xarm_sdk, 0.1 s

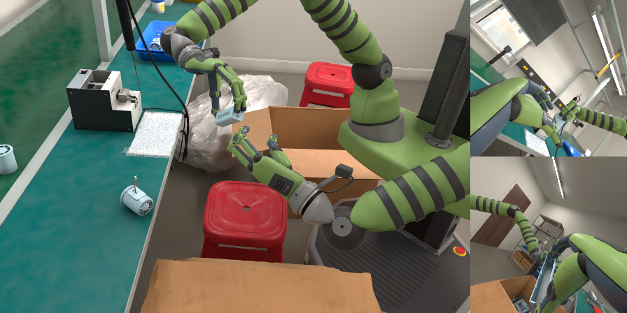R 654 -238 248, 14 69 -71, 8 71 70, 91, tips 15 -12 143, 22 94 144, 6 94 144. L 678 -113 259, -51 -86 1, -82 48 -31, 52, tips 15 -7 146, 23 -74 144, 6 -75 144. Camera 1215 375 749, -55 -58 -60, -74 67 4
right.set_servo_cartesian([654.4, -237.5, 247.6, 135.6, 2.4, 170.8])
right.set_gripper_position(656)
right.move_thumb(15.4, -12.0, 142.9)
right.move_index(22.2, 94.3, 143.7)
right.move_middle(6.2, 94.0, 143.5)
left.set_servo_cartesian([678.3, -113.5, 258.7, -87.9, -72.0, 147.4])
left.set_gripper_position(376)
left.move_thumb(15.2, -7.2, 145.9)
left.move_index(23.0, -74.3, 143.6)
left.move_middle(6.0, -74.5, 143.5)

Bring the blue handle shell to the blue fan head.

right.set_servo_cartesian([625.2, -210.7, 263.3, 130.9, -2.5, 174.0])
right.set_gripper_position(551)
right.move_thumb(18.1, 24.1, 144.6)
right.move_index(21.2, 70.7, 141.8)
right.move_middle(6.0, 81.6, 141.9)
left.set_servo_cartesian([661.5, -147.1, 261.4, -85.4, -71.3, 143.8])
left.set_gripper_position(377)
left.move_thumb(15.3, -6.7, 145.5)
left.move_index(23.1, -74.5, 143.7)
left.move_middle(6.0, -74.9, 143.6)
